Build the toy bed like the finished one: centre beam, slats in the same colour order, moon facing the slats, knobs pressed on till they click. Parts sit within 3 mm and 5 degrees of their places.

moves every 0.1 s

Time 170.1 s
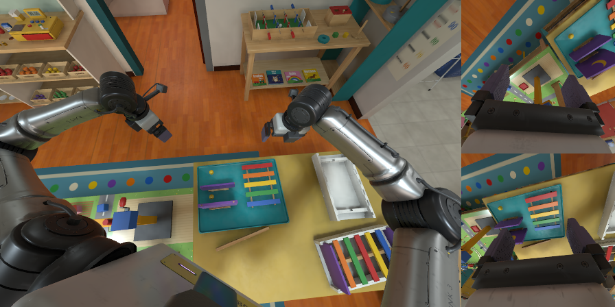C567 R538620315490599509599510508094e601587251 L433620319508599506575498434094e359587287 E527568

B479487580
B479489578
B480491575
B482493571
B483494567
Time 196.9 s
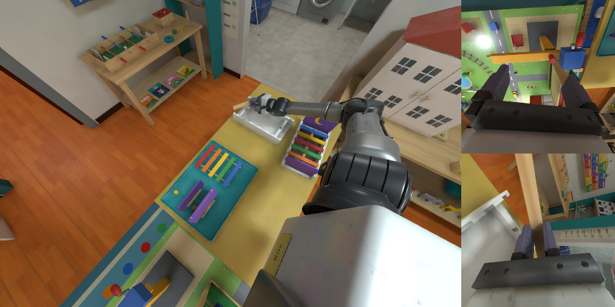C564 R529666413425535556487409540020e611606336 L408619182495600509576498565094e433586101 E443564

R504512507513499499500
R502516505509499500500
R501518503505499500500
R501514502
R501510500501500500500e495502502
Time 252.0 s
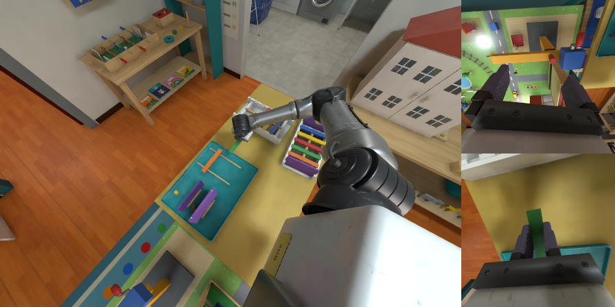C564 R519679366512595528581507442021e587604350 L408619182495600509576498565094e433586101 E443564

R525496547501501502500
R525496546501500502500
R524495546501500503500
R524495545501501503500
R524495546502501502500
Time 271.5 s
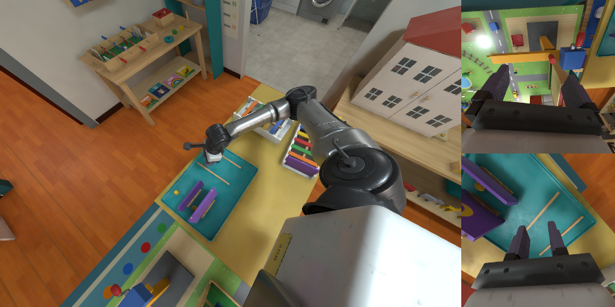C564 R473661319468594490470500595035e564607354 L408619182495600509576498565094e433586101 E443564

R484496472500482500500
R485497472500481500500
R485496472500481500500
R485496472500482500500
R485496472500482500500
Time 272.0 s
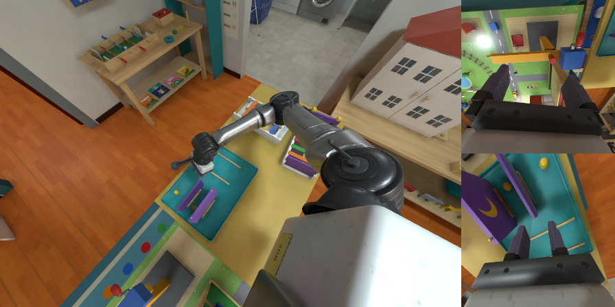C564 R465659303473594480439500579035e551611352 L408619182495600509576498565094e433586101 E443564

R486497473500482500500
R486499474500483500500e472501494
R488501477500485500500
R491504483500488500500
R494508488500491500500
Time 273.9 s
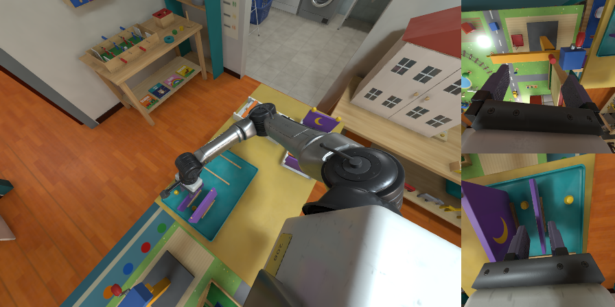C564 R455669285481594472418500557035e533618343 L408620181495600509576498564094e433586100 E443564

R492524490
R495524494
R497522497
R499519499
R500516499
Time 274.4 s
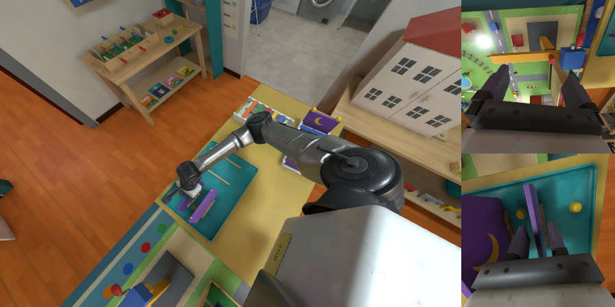C564 R453681282480594472418500558035e531624338 L408620181495600509576498564094e433586100 E443564

R500511500
R500507500
hold
hold
R500500500500500500465
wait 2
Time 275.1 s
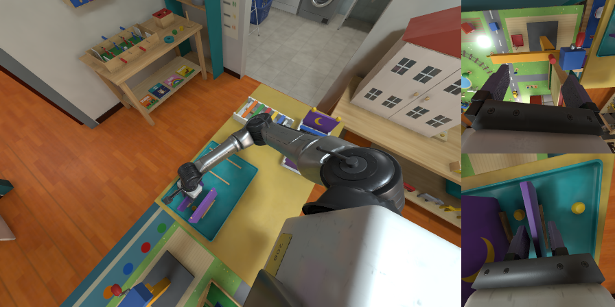C564 R453684282480594472418500558035e531625336 L408620181495600509576498564094e433586100 E443564

hold
hold
hold
hold
hold
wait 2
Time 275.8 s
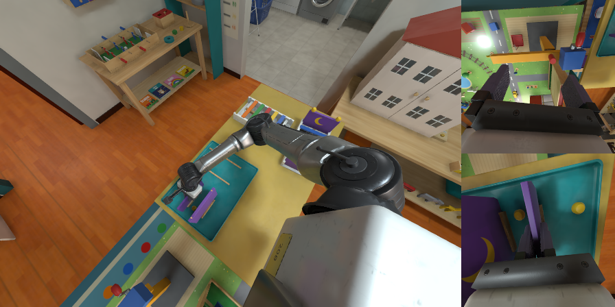C564 R453684282480594472418500558012e531625336 L408620181495600509576498564094e433586100 E443564

R501495501500501500500
R502490503500502500500
R503484508500504500500
R505481513500508500500
R508482519500512500500
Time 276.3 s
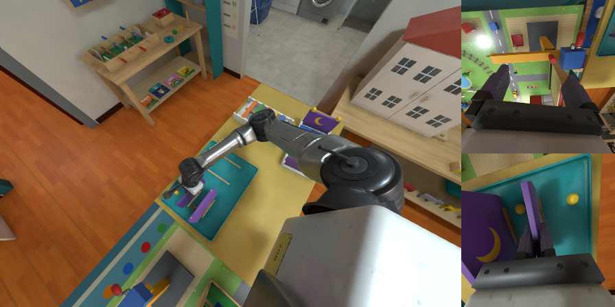C564 R455677286478594474424500565012e533623339 L408620181495600509576498564094e433586100 E443564

R509485525501515500500
R512491528500517500500
R513496529500518500500
R514498529500519500500
R513497530500519500500
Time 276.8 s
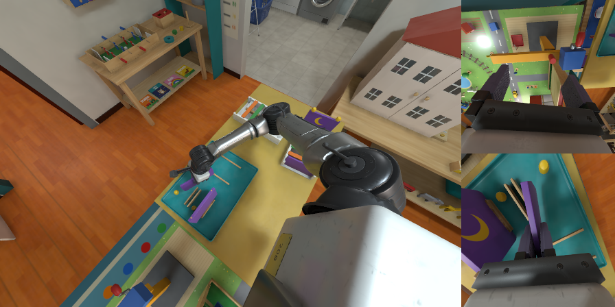C564 R461673301471594483449500586012e546620345 L408620181495600509576498564094e433586100 E443564

R513497530500519500500
R513497530500519500500
R514497530500519500500
R514497530500519500500
R513497530500519500500
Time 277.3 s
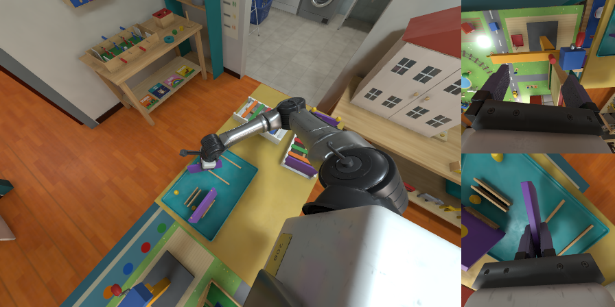C564 R469672317466594494483501598012e559616348 L408620181495600509576498564094e433586100 E443564

R513497530500519500500e518490506
R514498530500518500500e517489506
R514497531501518500500
R514497531501519500500
R514497530500519500500
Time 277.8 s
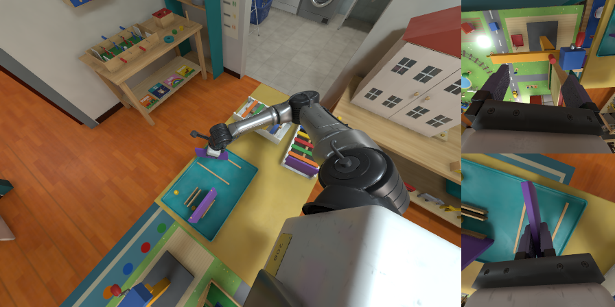C564 R476670335466594506518500598012e568610352 L408619182495600509576498565094e433586101 E443564

R514497530500519500500
R515497530500519499500
R514497530500519500500
R515497530500519500500
R515497530500519500500
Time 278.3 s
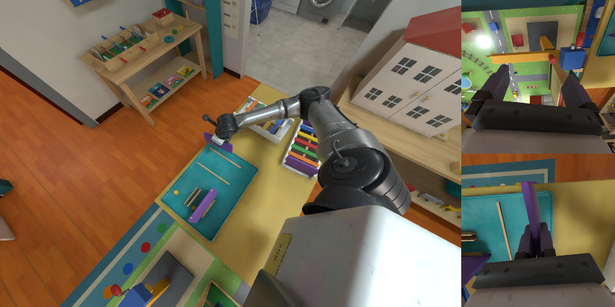C564 R484668351471594517551500586012e576606352 L408619182495600509576498565094e433586101 E443564

R515497530500519500500
R514497529500518500500
R514497530501519500500
R515497530501519500500
R515497530500519500500
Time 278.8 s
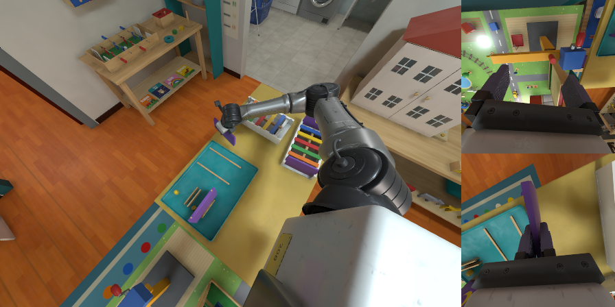C564 R492667367478594527578500563012e580603353 L408619182495600509576498565094e433586101 E443564

R515497530500519500500
R515497530500519500500e503492502
R515497529500518500500
R515496529500519500500
R515497529500519500500
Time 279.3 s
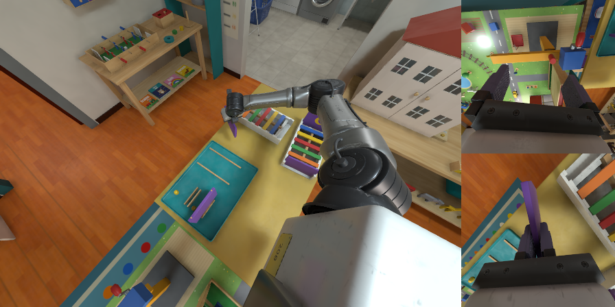C564 R500665383489594532595501532012e582600354 L408619182495600509576498565094e433586101 E443564

R515497529500519499500
R515496529500518500500
R515496529500518500500
R515497529501519500500
R514497528501519500500
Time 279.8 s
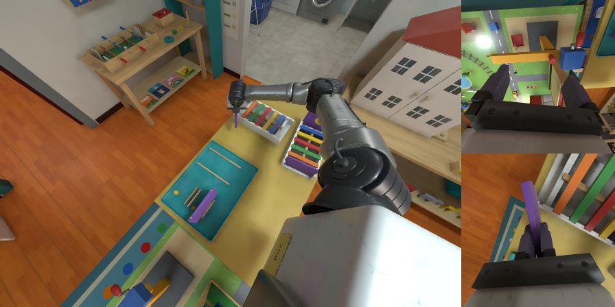C564 R508664399501594534600501497012e581599354 L408619182495600509576498565094e433586101 E443564

R515497528500519500500
R516497529500519500500
R515496529500519500500
R514497528500518500500
R515498527500518499500
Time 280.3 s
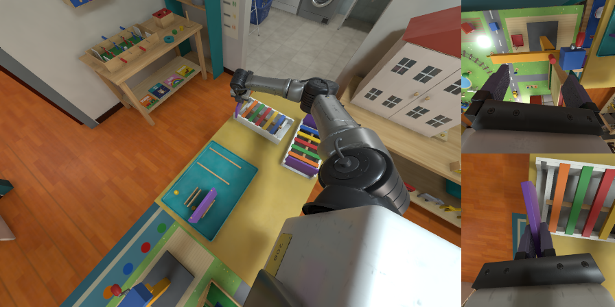C564 R516663414512594531593500463012e577600355 L408619182495600509576498565094e433586101 E443564

R514499526501518499500
R512502523501516500500
R510505520500513500500
R508509514500509500500
R504511508501505500500
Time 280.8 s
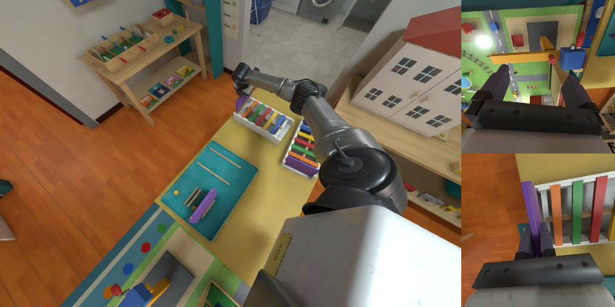C564 R522665425520594528581500441012e569603355 L408619182495600509576498565094e433586101 E443564

R502510504501503500500
R501506501500501500500
R500502501
hold
R500500500
hold
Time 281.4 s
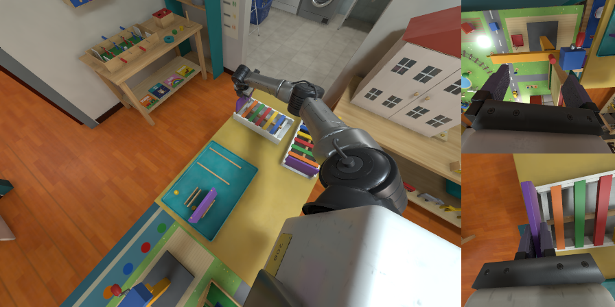C564 R522668425520594528580500440012e567604355 L408619182495600509576498565094e433586101 E443564

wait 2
R500501500
R499504500
R499507500
R500508500
R501508500
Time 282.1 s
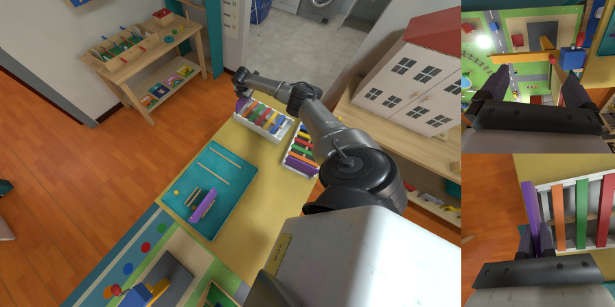C564 R522671425520594528580500440012e566605354 L408619182495600509576498565094e433586101 E443564

R500509500
R499510500
R499511500
R500511500
R500513500
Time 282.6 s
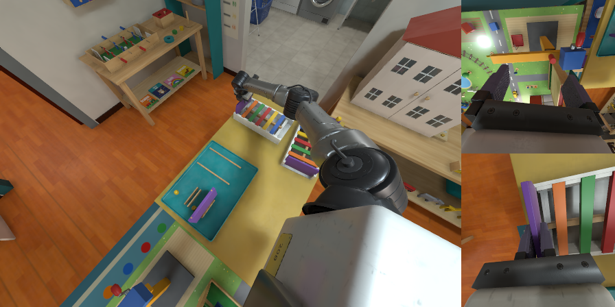C564 R522676425520594528580500440012e563608354 L408619182495600509576498565094e433586101 E443564

R500514500
R500514500
R500511500
R500507500
R500503500
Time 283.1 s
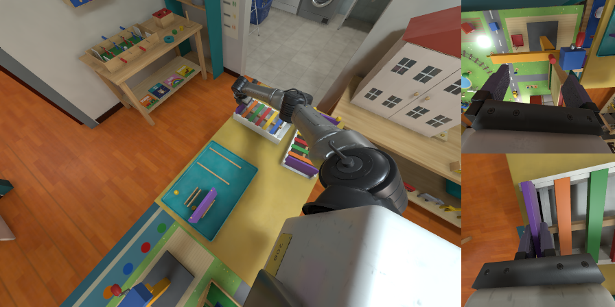C564 R522683425520594528580500440012e560611352 L408619182495600509576498565094e433586101 E443564

hold
R500501500
hold
R500500500
hold
hold
hold
R500500500500500500524
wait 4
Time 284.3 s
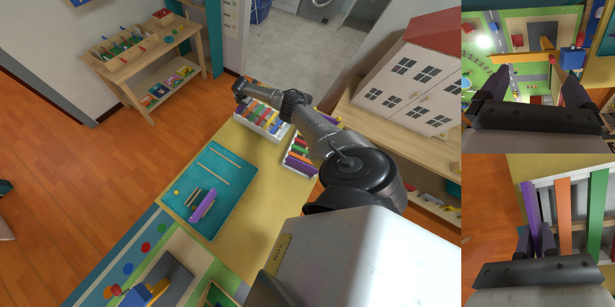C564 R522683425520594528580500440021e560611352 L408619182495600509576498565094e433586101 E443564

hold
hold
hold
hold
hold
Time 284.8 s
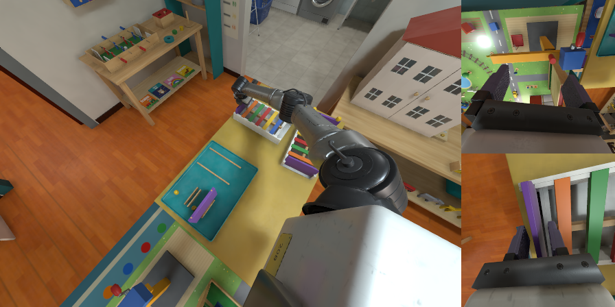C564 R522683425520594528580500440036e560611352 L408619182495600509576498565094e433586101 E443564

hold
hold
hold
hold
R500495500
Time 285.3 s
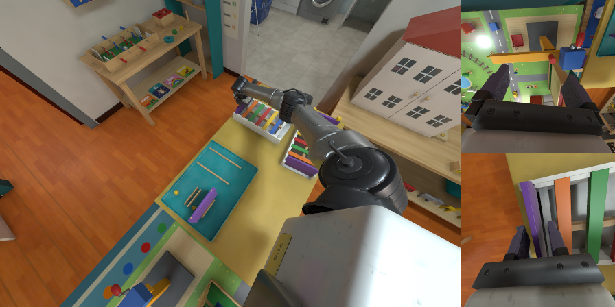C564 R522683425520594528580500440036e560611352 L408619182495600509576498565094e433586101 E443564

R500489499
R499479497500498500500
R498471493500495500500
R496467488500492500500
R494470482499488500500
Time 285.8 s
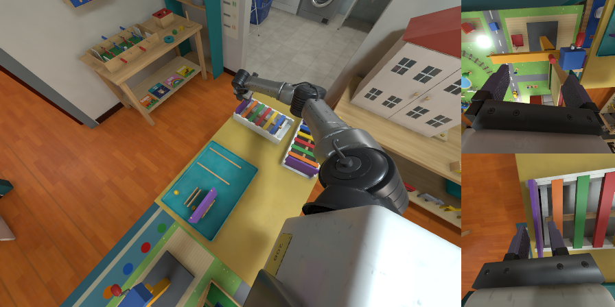C564 R521669421518594530585501448036e569605354 L408619182495600509576498565094e433586101 E443564

R491478476499485500500
R490486472499483500500
R490492471500481500500
R489495471500480500500
R489496470499481500500
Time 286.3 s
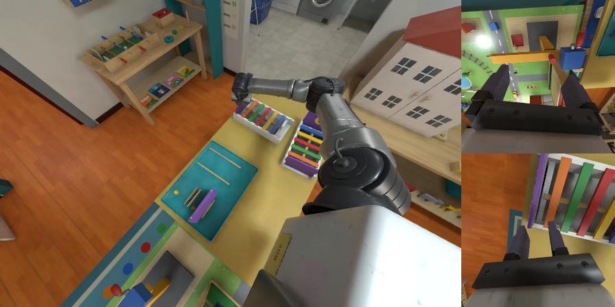C564 R515663406507594534598500479036e581599354 L408619182495600509576498565094e433586101 E443564

R489496470499481500500
R490496470499481500500
R490496470499481500500
R489496470499481500500
R489496470500481500500
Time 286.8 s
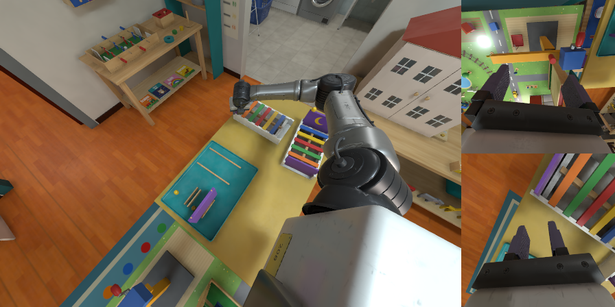C564 R510660390496594533599500514036e587595354 L408619182495600509576498565094e433586101 E443564

R489496469500481501500
R490496470500481500500
R490496470499481500500
R489496470499481500500
R489496469499481500500
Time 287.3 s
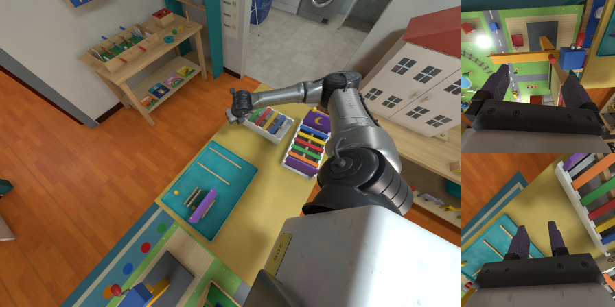C564 R504658374484594529588500548036e590592353 L408619182495600509576498565094e433586101 E443564

R490496469500481500500
R490496469500481500500
R490496469500481500500
R489496469499481500500
R489496469499481500500
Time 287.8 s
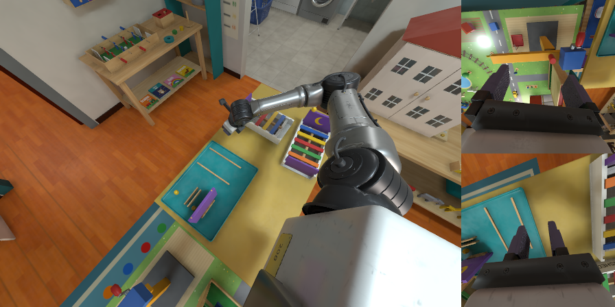C564 R498656357475594521565500576036e589593353 L408619182495600509576498565094e433586101 E443564

R490496469500481500500
R490495469500481500500
R490495469500481500500
R490496469500481500500
R490497469499481500500
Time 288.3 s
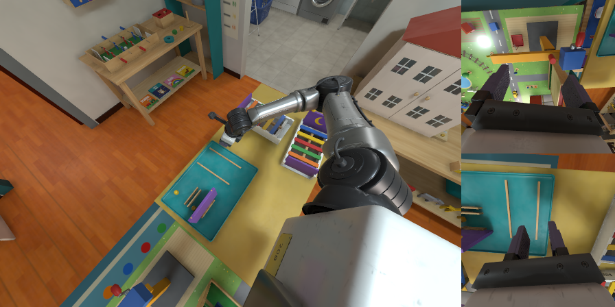C564 R493653340469594512534500594036e586596353 L408619182495600509576498565094e433586101 E443564

R490496469499481500500e489505502
R490495469500482500500
R491495469500481500500
R491496468500481499500
R491496469500481499500
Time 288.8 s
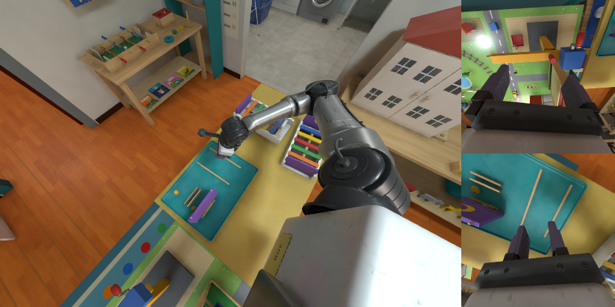C564 R488651323468595500500500600036e579601354 L408619182495600509576498565094e433586101 E443564

R490496469500481500500
R491496469500481500500
R491496469500481500500
R491496468499481500500
R491496468499481500500
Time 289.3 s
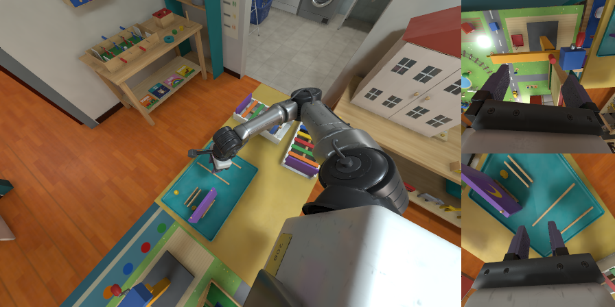C564 R483649306470595489464500593036e569608353 L408619182495600509576498565094e433586101 E443564

R491496469500481500500
R491496469500481499500
R491495469500481500500
R491495469500481500500
R492496469500482500500
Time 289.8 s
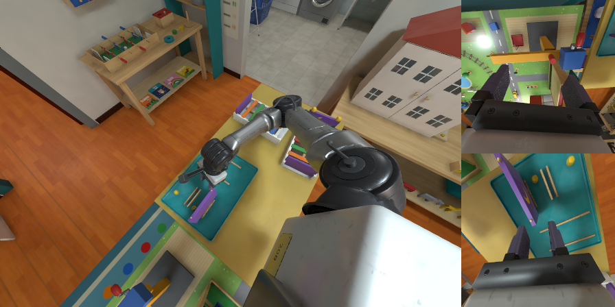C564 R478646289476595479434500575036e554614350 L408619182495600509576498565094e433586101 E443564

R492498471500483500500
R493501475500484500500
R495505481500488500500e481503495
R496507486500491500500e487503496
R498507492500495500500
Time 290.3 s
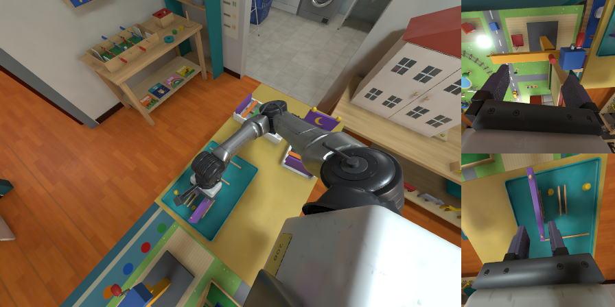C564 R475648278481595474418499557036e542617347 L408619182495600509576498565094e433586101 E443564

R499505496500498500500
R500503499
hold
hold
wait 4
R498503497
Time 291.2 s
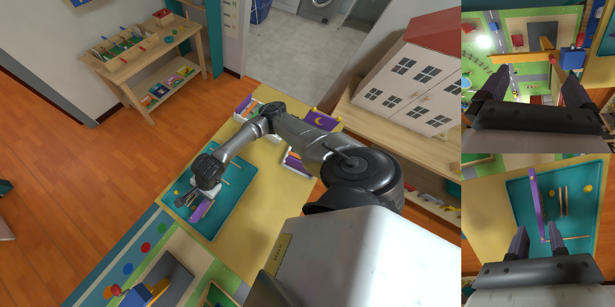C564 R475649278482595474418499557036e541618346 L408619182495600509576498565094e433586101 E443564

R496508495
R493514491
R491520488
R491523488
R493524491
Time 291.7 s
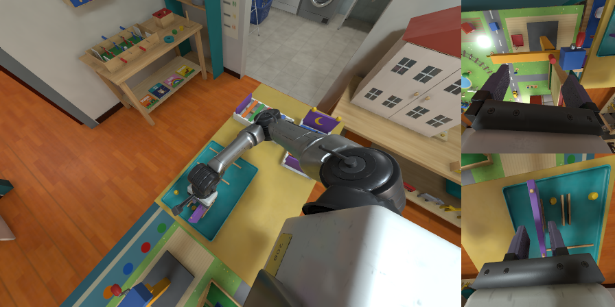C564 R471659273482595474418500557036e538623342 L408619182495600509576498565094e433586101 E443564

R496523494
R498522497
R499519499
R500516500
R500511500
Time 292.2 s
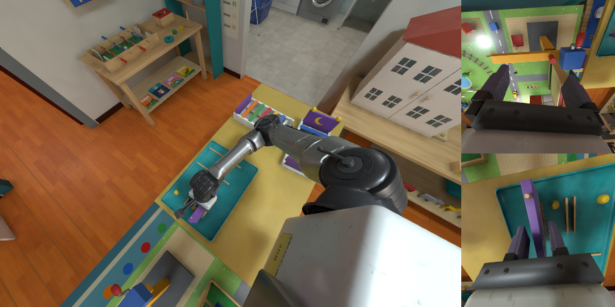C564 R470669271482595474418500557036e539628338 L408619182495600509576498565094e433586101 E443564

R500506500
hold
R500501501
R500500500500500500464
R500500500
hold
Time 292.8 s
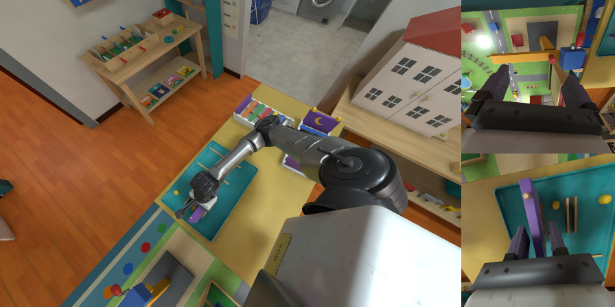C564 R470670271482595474418499557036e539628338 L408619182495600509576498565094e433586101 E443564

hold
hold
hold
hold
hold
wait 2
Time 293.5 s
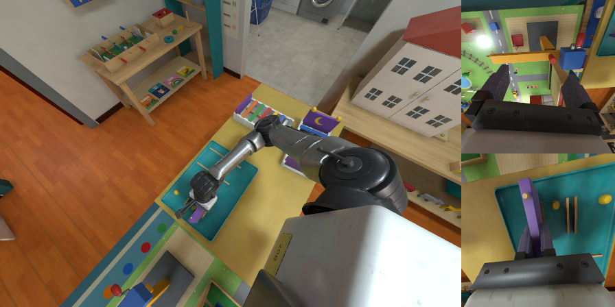C564 R470670271482595474418500557012e539628338 L408619182495600509576498565094e433586101 E443564

R501496501
R504491504
R509484509
R514479515
R522480523500501499500
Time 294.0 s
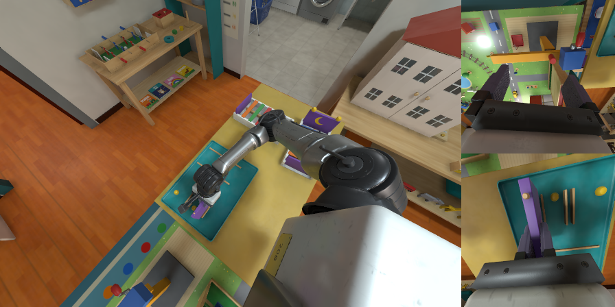C564 R475663276482595474418499557012e543625342 L408619182495600509576498565094e433586101 E443564

R529484529
R535490534
R537493536
R538495538
R538495538
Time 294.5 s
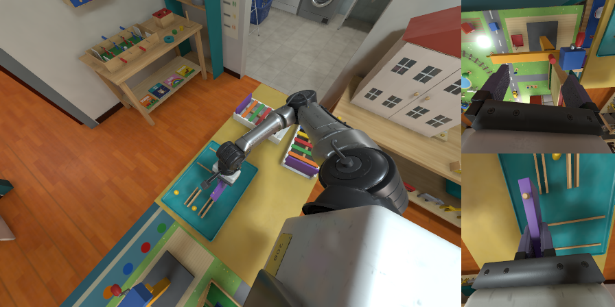C564 R494659295482595474418500558012e567610352 L408619182495599509576498565094e433586101 E443564

R538495538
R538495538500501500500
R538495538
R538495538
R537496538
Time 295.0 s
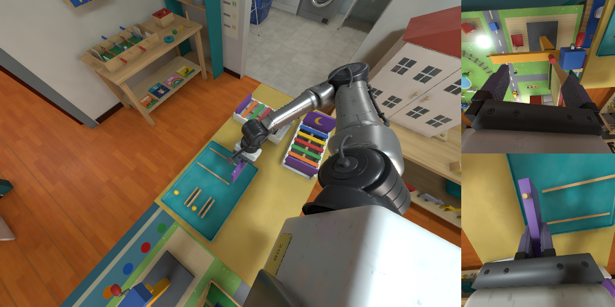C564 R514656315481595474419500558012e593586354 L408619182495599509576498565094e433586101 E443564

R538496539
R538495538
R538495538
R538495538
R538495538
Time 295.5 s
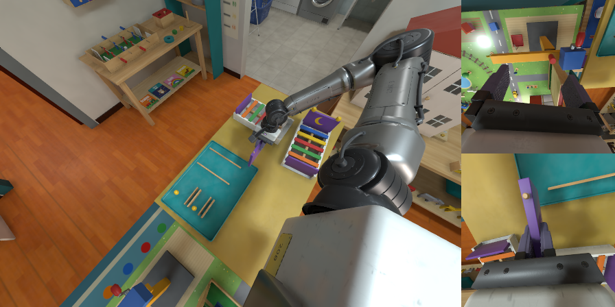C564 R535654336481595474419500559012e608563348 L408619182495600509576498565094e433586101 E443564

R538495538500501500500e516471486
R538495538e515478486
R537495538
R538495538
R538495538
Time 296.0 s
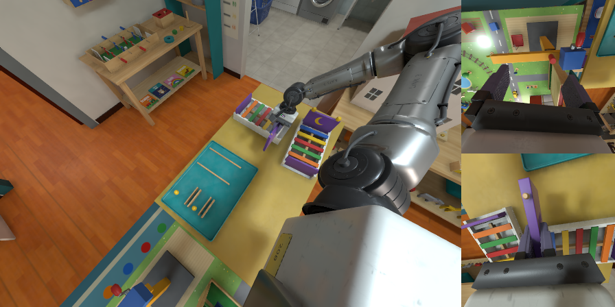C564 R556651355481595474420500560012e616551339 L408619181495600509576498564094e433586100 E443564

R538495538
R537496537501500500500
R535497535
R531500531
R525505526
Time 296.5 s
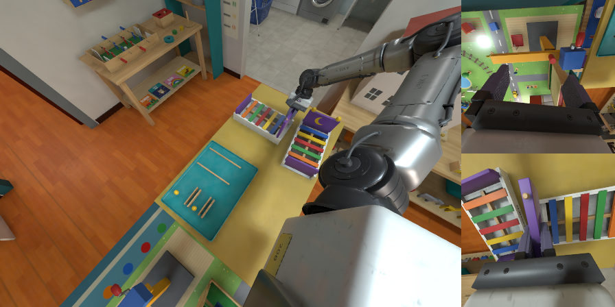C564 R574650373480595475420499560012e618550337 L408619181495600509576498564094e433586100 E443564

R517509518
R510511510500501499500
R505509505
R502506501
R500503500
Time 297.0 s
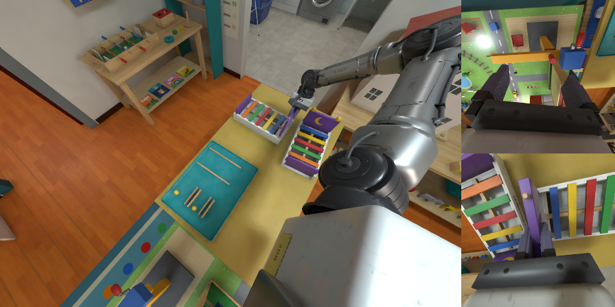C564 R579655377481595475420500560012e617553339 L408619181495600509576498564094e433586100 E443564

hold
R500499501
hold
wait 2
R500501500
R500504500
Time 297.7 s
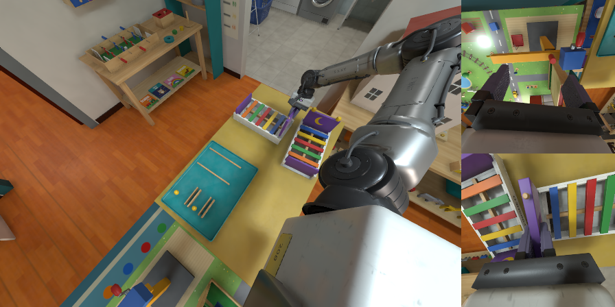C564 R578655377481595475420500560012e617554339 L408619181495600509576498564094e433586100 E443564

R500506501
R500508501
R500509501
R500509500
R500509500
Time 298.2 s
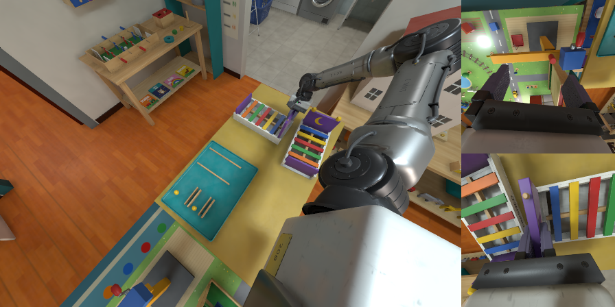C564 R578660378481595475420500560012e615556341 L408619181495600509576498564094e433586100 E443564

R500510500
R500512500
R500513500
R500513501
R500513501
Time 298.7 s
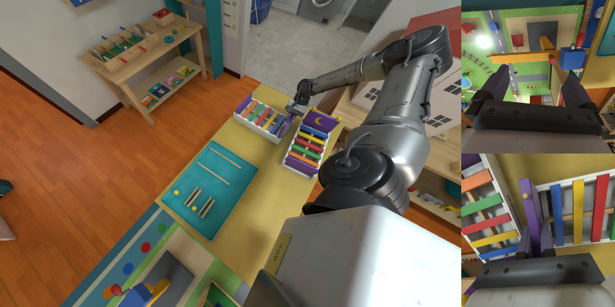C564 R578667378481595475420500560012e613560343 L408619181495600509576498564094e433586100 E443564

R501511500
R501508500
hold
hold
R500501500500500501524
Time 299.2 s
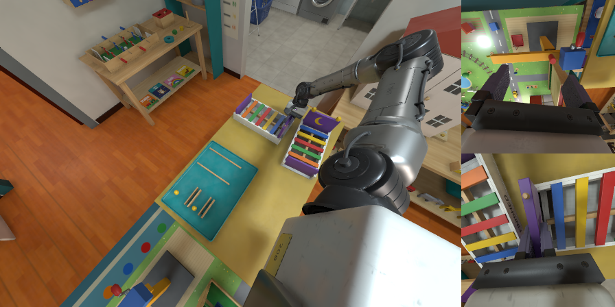C564 R578670378481595475420500560012e612563344 L408619181495600509576498564094e433586100 E443564

hold
R500501500500500500500
hold
hold
hold
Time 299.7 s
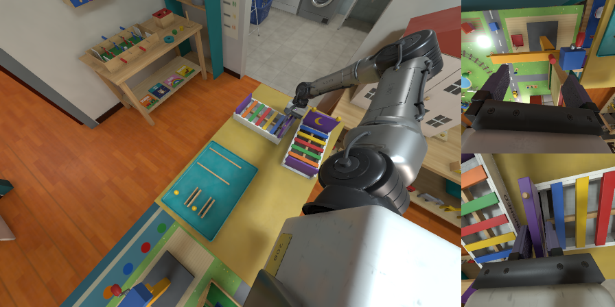C564 R578670378481595475420500560031e612563344 L408619181495600509576498564094e433586100 E443564

hold
hold
hold
hold
hold
